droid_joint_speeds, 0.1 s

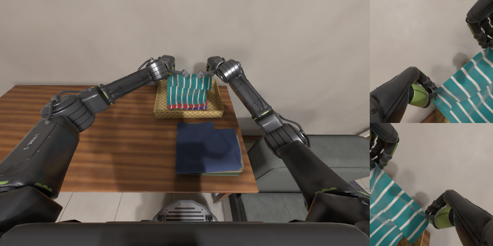R joints 57 18 -42 75 14 -53 29, 729 -129 968, 49 0 -87, 86 16 48, 0, tips 15 39 125, 23 50 126, 4 50 125, -13 47 122, -28 49 110. L joints 77 20 -78 71 20 -49 60, 731 70 972, 50 0 -87, -86 16 -49, 0, tips 16 -36 124, 23 -51 126, 4 -51 126, -13 -47 121, -28 -49 109. Torso joints 394. Base. Head 0 52. Camera 100 0 1356, 61 0 -79, 0 -100 0

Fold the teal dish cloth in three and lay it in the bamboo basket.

[-0.02, -0.17, 0.00, -0.39, -0.28, 0.32, 0.11, 1.00, 0.000, 0.000, 0.000, 0.000, 0.000, 0.000, 0.000, 0.000, 0.000, 0.000, 0.000, 0.000, 0.000, 0.000, 0.000, -0.12, -0.16, 0.01, -0.46, -0.23, 0.38, 0.05, 1.00, 0.000, 0.000, 0.000, 0.000, 0.000, 0.000, 0.000, 0.000, 0.000, 0.000, 0.000, 0.000, 0.000, 0.000, 0.000, 0.000, 0.000, 0.000, 0.00, 0.00, 0.00]
